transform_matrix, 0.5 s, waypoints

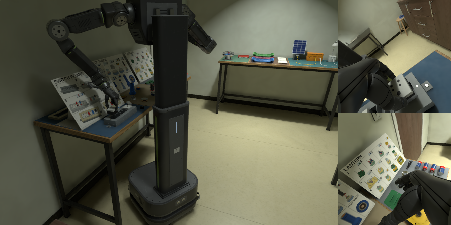R 454 -329 329, 32 72 -61, 72 -60 -34, 81, tips 13 -10 103, 18 89 104, 3 90 105, -11 90 102, -24 88 86. L 10 324 89, -5 9 -99, 84 54 1, 27, tips 12 -12 105, 13 -64 105, 6 -38 52, -8 -35 47, -18 -35 43. Base. Camera -1116 732 567, 75 -53 -40, -58 -81 -1
right matrix: 0.616 0.721 0.317 0.454 0.333 -0.604 0.725 -0.329 0.714 -0.341 -0.612 0.329; gripper: 0.081; thumb: 0.013 -0.010 0.103; index: 0.018 0.089 0.104; middle: 0.003 0.090 0.105; ring: -0.011 0.090 0.102; little: -0.024 0.088 0.086
left matrix: -0.540 0.840 -0.049 0.010 0.835 0.542 0.091 0.324 0.103 0.008 -0.995 0.089; gripper: 0.027; thumb: 0.012 -0.012 0.105; index: 0.013 -0.064 0.105; middle: 0.006 -0.038 0.052; ring: -0.008 -0.035 0.047; little: -0.018 -0.035 0.043
base: 0.000 0.000 0.000

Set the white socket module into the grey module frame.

right matrix: 0.615 0.721 0.318 0.454 0.333 -0.603 0.725 -0.329 0.715 -0.341 -0.611 0.329
left matrix: -0.523 0.851 -0.047 0.007 0.846 0.525 0.091 0.322 0.103 0.008 -0.995 0.079; gripper: 0.011; thumb: 0.013 -0.032 0.100; index: 0.015 -0.045 0.100; ring: -0.008 -0.035 0.048; little: -0.018 -0.035 0.042
